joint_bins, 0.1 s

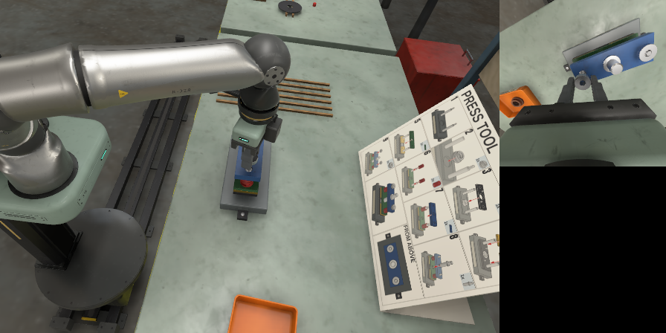R joints 50 42 78 84 -41 86 -136, 570 -37 153, 0 0 -100, 29 96 0, 31. Torso joints 405. Base. Camera 558 -449 649, 2 61 -79, 99 9 9

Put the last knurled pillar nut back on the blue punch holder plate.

129 128 128 130 128 126 128 49 128 128 128 128
